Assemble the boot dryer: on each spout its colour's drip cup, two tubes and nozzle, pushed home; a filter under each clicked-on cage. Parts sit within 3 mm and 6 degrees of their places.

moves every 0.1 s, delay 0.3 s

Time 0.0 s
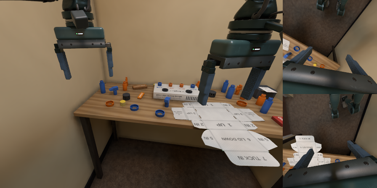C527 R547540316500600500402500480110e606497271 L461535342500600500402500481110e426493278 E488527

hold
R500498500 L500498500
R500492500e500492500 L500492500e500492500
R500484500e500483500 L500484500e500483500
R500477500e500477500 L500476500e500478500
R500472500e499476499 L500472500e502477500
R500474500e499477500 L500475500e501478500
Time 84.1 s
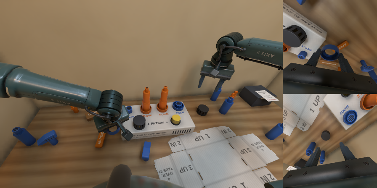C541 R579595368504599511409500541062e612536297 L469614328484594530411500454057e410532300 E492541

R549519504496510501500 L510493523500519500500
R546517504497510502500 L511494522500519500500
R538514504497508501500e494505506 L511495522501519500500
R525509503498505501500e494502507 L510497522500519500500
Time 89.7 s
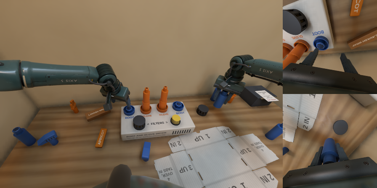C541 R598616369500600500423500563039e612544297 L472611360511594532405500532072e409536300 E492541

R450485497 L445500510500489500500
R450486496 L446500510500489500500
R450487496 L447500509500488500500
R451492497 L446500509500488501500
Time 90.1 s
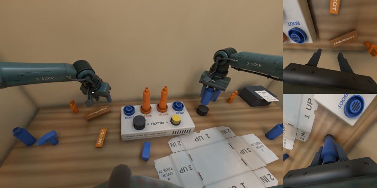C541 R578609368501600500422501563039e609540301 L450610364505594534401500515049e398534294 E492541

R456501497 L446501509500488501500
R465507497500499500500 L449504508500489500500
R476507498 L453508508500490500500
R487504499e493498504 L463509506500492500500
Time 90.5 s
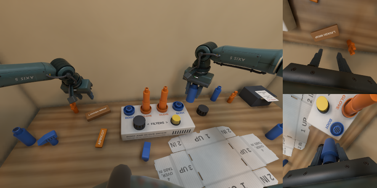C541 R557603366501600500422501563039e602538307 L427610369500594534400500498047e390536288 E492541

L475508504500494500500e499503499
L486505503
hold
hold
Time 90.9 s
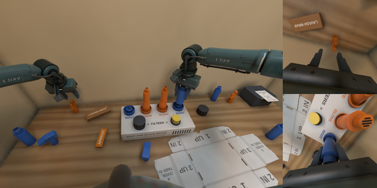C541 R546606365501600500422501562039e596538311 L408613372495594533401500484047e387539286 E492541

hold
hold
R501505500 L502506499
R501510499500500501500 L504513498
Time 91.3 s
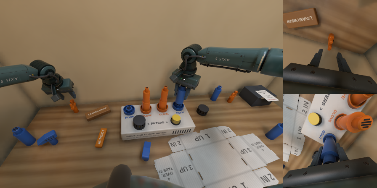C541 R546605365501600500422501562039e596537311 L405613373494594533402500482047e387539286 E492541

R501512499 L503525498
R500511499 L501533499
R500509500 L499539500
R500508500 L500537500
R500508500 L500526500
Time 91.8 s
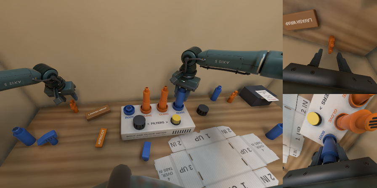C541 R546608365500600500422500562039e596539311 L406619372494594533402500482047e387541286 E492541

R500509500 L500515500
R500509500 L500506500
R500508500
R500505500
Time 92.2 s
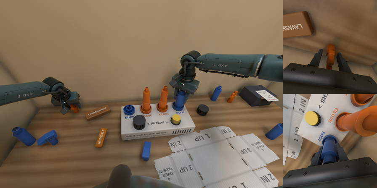C541 R546612365500600500422500562039e596540311 L406633372494594533402500482047e390549288 E492541

hold
L500501501500501501474
hold
L500500500500500500500
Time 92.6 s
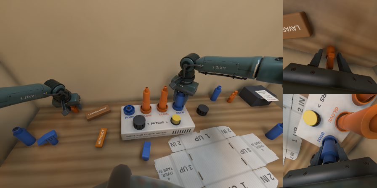C541 R546614365500600500422500562039e596541312 L406634372494594533402500482047e390550289 E492541

L500500500
hold
L500500501500500500493
hold
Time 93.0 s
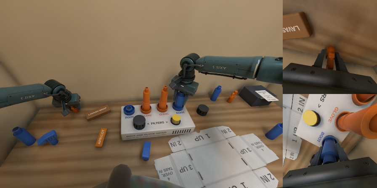C541 R546614365500600500422500562039e596541312 L406635372494594534402500482028e390550289 E492541

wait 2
R500506500500500499515
hold
R500505500
hold
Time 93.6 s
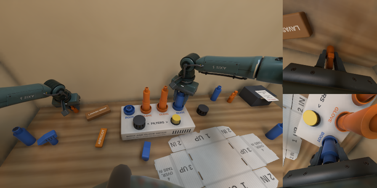C541 R546614365500600500422500562039e596541312 L406634372494594534402500482024e390550289 E492541

R500498500 L500499500
R500493500 L501493500
R500485501500500501500 L504485500
R500477501 L515476498
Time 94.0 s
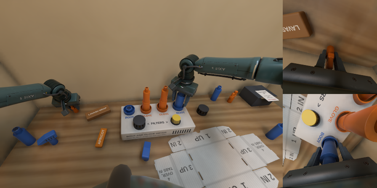C541 R546615365500600500422500562054e595542312 L406634372494594534402500482024e390549289 E492541

R500470500 L528471497
R500462500 L539470496500501500500
R503457502 L545472495e510480508
R511465506501499499500 L547474495500501500500e512480508
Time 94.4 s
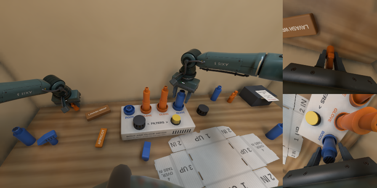C541 R546608365500600500422500562054e596540311 L410627372494594534402500482024e389546288 E492541

R522476511503498497500 L548474495501501500500e515481510
R535492516505497496500 L549475495
R544502521506496495500 L549474495500501500500
R549511524507495494500e511503492 L548474495
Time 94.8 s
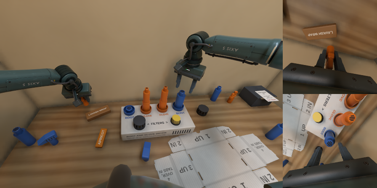C541 R549594367501600502421500561054e598534310 L428616369494594534401500483024e393538291 E492541

R549514525507494494500e510503492 L548474496500501500500
R549515525508494495500 L548474495500502500500
R550515524508495495500 L548474495
R549515524508495495500 L548474495
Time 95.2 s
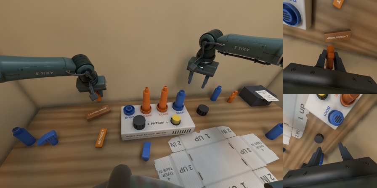C541 R567595376507599511417500556054e602534306 L448605367494594535401500484024e400532295 E492541

R548514524508495495500 L548474496501501500500
R549514525508495495500 L548474495
R549514524508495495500 L548474495
R545512523508495496500 L547474495500501500500
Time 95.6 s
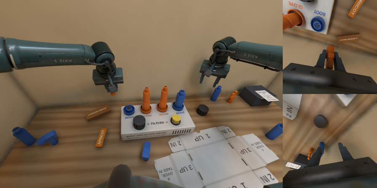C541 R587601386513597522413500550054e605537304 L468594365495594535401499486024e412526300 E492541

R540511520507496497500 L547475495
R529508515506497497500 L546482495500502499500
R518505510504498498500 L543490496e536495502
R508502505 L532497497
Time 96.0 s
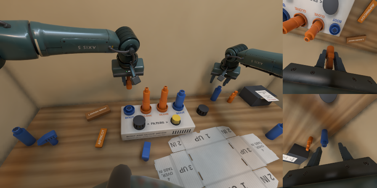C541 R607606396516593534410500543054e606542304 L488583363495593536401499487024e426521303 E492541

L520501498501500500500
L508503499
L502501500
hold
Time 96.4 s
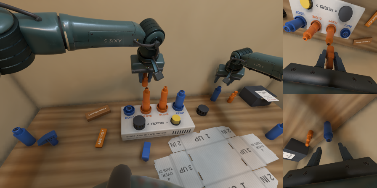C541 R614609400517591538409500541054e605545305 L504580361496593536401500489024e440519304 E492541

hold
R499505499 L500504500
R498513499 L501509500
R498525499 L501511500
R499534500 L501510500
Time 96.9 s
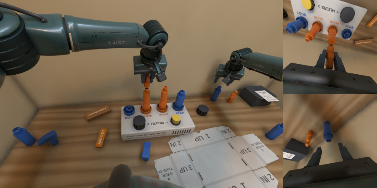C541 R614609400517591539409500541054e605545305 L505580361496593536401500489024e442520304 E492541

R500538500 L500509499
R501537500 L500509499
R500526500 L499508500
R500515499 L499508500
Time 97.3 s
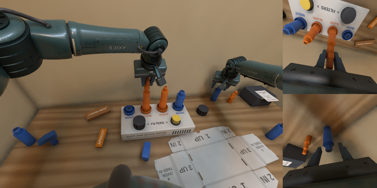C541 R613620399517591538409500542054e604549306 L505584361496593536401500489024e443522304 E492541

R500505500 L500508500
R500502500 L500508500
L500505500
L500504500
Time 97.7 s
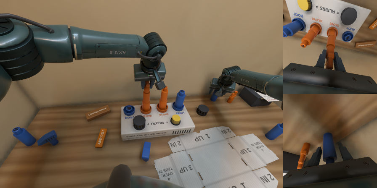C541 R613630399517591538409500542054e601555307 L505588360496593536401500489024e442523305 E492541

hold
R500500500500499500475
hold
hold
hold
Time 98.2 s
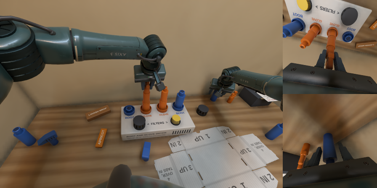C541 R613630399517591538409500542054e600555307 L505589361496593536401500489024e443524305 E492541

hold
hold
R500500501500500500494
hold
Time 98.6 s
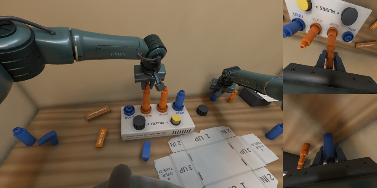C541 R613630399517591539409500541033e601555307 L505589361496593536401500489024e443524305 E492541

R500501500
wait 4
L500504500499500500515
hold
hold
hold
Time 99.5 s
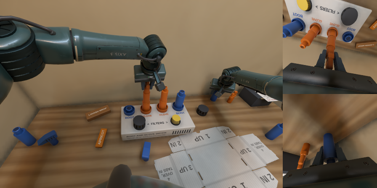C541 R613630399517591539409500541033e601555307 L505589361496593536401500489024e443524305 E492541

R500496500 L500496500
R499490500 L500490500501500500500
R493480498500501500500 L500481500
R483471492500502500500 L500473500
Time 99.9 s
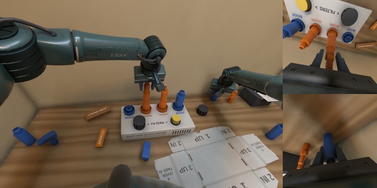C541 R613630399517591539409500541033e601555307 L505590361496593536401500489039e443524305 E492541

R473467487500503500500 L498464500
R466468484500504500500e514475490 L497456500
R462470482500504500500e509478491 L487459500
R460471481500504500500e506482494 L472469501
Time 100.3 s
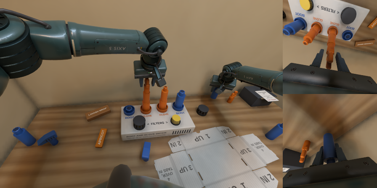C541 R610622398518591539409500542033e604550305 L505583361496593537401500489039e442521304 E492541

R460471481500505500500e503485496 L459488501
R459470482500505500500e500484498 L452506502
R460471482500504500500 L449522501
R460471482499504500500 L449528502
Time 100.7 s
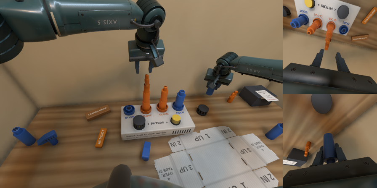C541 R595609390520590538412500547033e609541301 L500566361496593537401500489039e437514301 E492541

R460470481500504500500 L452529501
R460470481500505500500 L455527501
R460471482500505500500 L463522500
R459472482499504500500 L475515501
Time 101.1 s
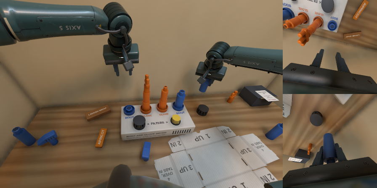C541 R578596382523590537415500552033e608535301 L479572362496593537401500489039e419516299 E492541

R460479481500504500500 L487509501
R462490481500504500500e482489511 L495504500
R468501484500504500500e484493510
R478505490e487496508
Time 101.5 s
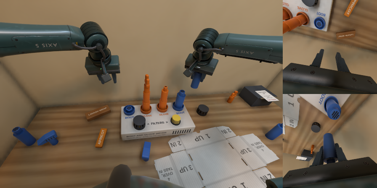C541 R562584374526590535418501558033e603529304 L464582362496593537401500489039e407521296 E492541

R488505495
R496503498
R499501499
hold
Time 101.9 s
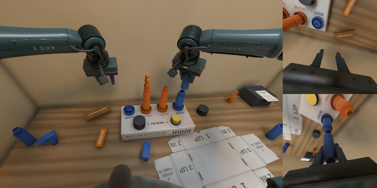C541 R549583368528590534421501562033e597526308 L462583362496593536401500489039e406521296 E492541

hold
R501504500500500501500
R501508499
R501510499
R500510500
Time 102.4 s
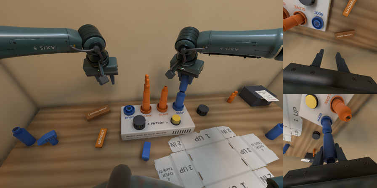C541 R547583367528590534421501562033e596526309 L462583362496593536401500489039e406521296 E492541

R500510500
R500509500
R500508500
R500508500
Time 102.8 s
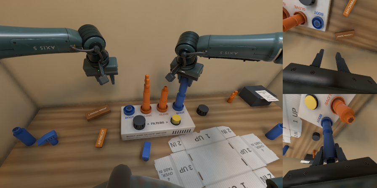C541 R548587367527590534421500562033e596528309 L462583362496593537401500489039e406521296 E492541

R500509500
R500508500
R500505500
hold
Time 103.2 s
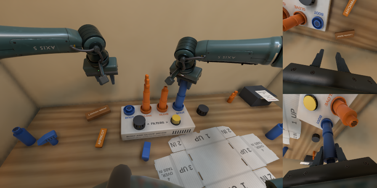C541 R548590367527590534421500562033e596529309 L462583362496593536401500489039e406521296 E492541

hold
R500504500500500500515
hold
hold
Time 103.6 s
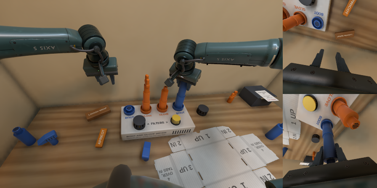C541 R548592367527590534421500562033e596530310 L462583362496593537401500489039e406521296 E492541

hold
R500496500
R500490501
R500482501
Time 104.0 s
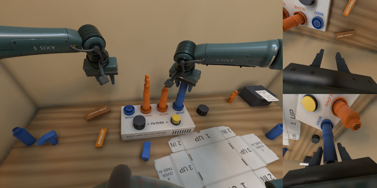C541 R548593367527590534421500562048e596530310 L462583362496593536401500489039e406521296 E492541

R500473500
R500466499
R499460499
R495464494500502500500
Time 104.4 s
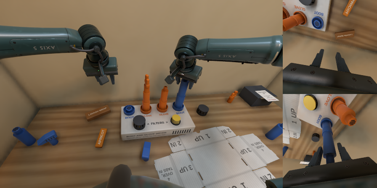C541 R548588367527590534421500562048e596529309 L462583362496593536401500489039e406521296 E492541

R490478486500505500500
R484497477500508500500
R480516472500510500500
R477529468499511500500e485503510
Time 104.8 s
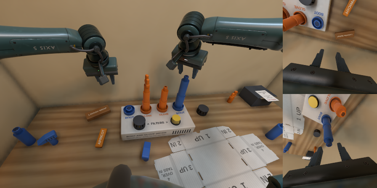C541 R546573365527590534423499563048e596523308 L462583362496593537401500489039e406521296 E492541

R477538467499512500500
R478540468500512500500
R478542468500511500500
R478540469500511500500
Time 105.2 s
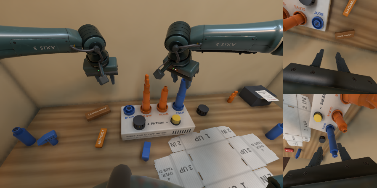C541 R538580353532590529433500574048e592523310 L462583362496593536401500489039e406521296 E492541

R480537471500510500500
R484530476500508500500
R489521484500506500500
R493512491
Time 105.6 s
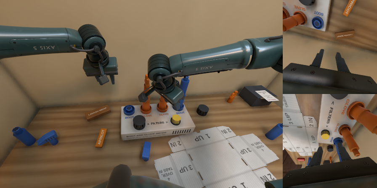C541 R529597340537590524446500584048e583529316 L462583362496593536401500489039e406521296 E492541

hold
hold
hold
R500500500 B496500500
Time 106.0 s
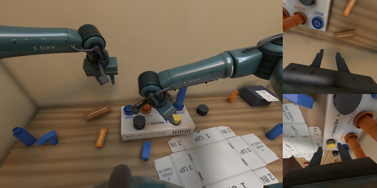C541 R525605334538590521452500587048e576534320 L462583362496593536401500489039e406521296 E492541

B486501500
B472501500
B457502500
B446502500
B440502500
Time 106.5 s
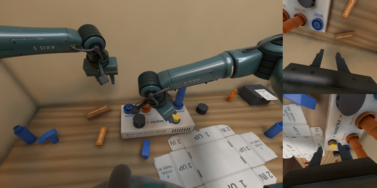C541 R525605333538590521451500587048e576534320 L462583362496593536401500489039e406521296 E492541

B439502499
B442502499
B449502500
B459502500
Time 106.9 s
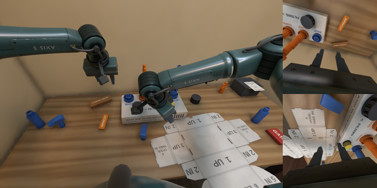C541 R525605334538590521451500587048e576534323 L462583362496593536401500489039e406521299 E492541

B474501500
B489500500
hold
B500497502
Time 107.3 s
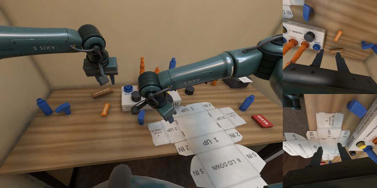C541 R525605334538590521451500587048e576534322 L462582362496593537401500489039e406521298 E492541

B498494503
B495491505
B494490506
B493487507
